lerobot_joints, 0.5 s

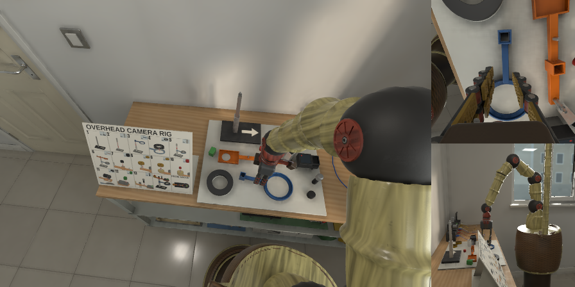R joints -23 5 40 110 -1 25 -72, 419 166 902, 1 -1 -100, 99 11 1, 34. Torso joints 253. Camera 39 218 1729, 48 19 -86, 36 -93 0
{"j1.pos": -23.4, "j2.pos": 4.5, "j3.pos": 40.0, "j4.pos": 110.2, "j5.pos": -1.0, "j6.pos": 24.9, "j7.pos": -72.1, "grip.pos": 26, "t1.pos": 252.9}

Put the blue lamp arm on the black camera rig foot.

{"j1.pos": -23.6, "j2.pos": 9.3, "j3.pos": 42.7, "j4.pos": 107.5, "j5.pos": -1.1, "j6.pos": 20.0, "j7.pos": -71.8, "grip.pos": 26, "t1.pos": 252.8}
